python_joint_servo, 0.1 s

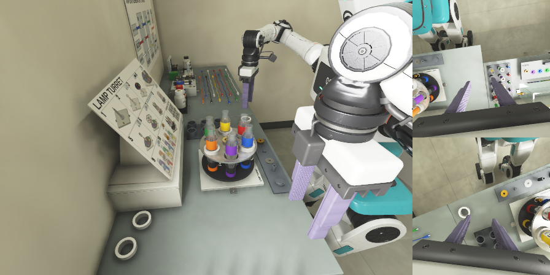R joints 122 62 -106 126 -71 92 -97, 347 -251 151, 0 0 -100, 36 93 0, 63. L joints 136 79 -101 118 -65 115 -127, 314 368 246, 0 0 -100, -16 99 0, 60. Torso joints 290. Base. Camera 452 576 547, 9 -81 -58, -100 -7 -5
right.servo_j([2.132, 1.088, -1.856, 2.200, -1.236, 1.599, -1.689])
right.gripper.move(0.063)
left.servo_j([2.367, 1.372, -1.757, 2.059, -1.132, 2.013, -2.214])
left.gripper.move(0.060)
torso.move(0.290)
base.move(0.000, 0.000, 0.000)

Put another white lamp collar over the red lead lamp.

right.servo_j([2.072, 1.230, -1.899, 2.232, -1.354, 1.595, -1.792])
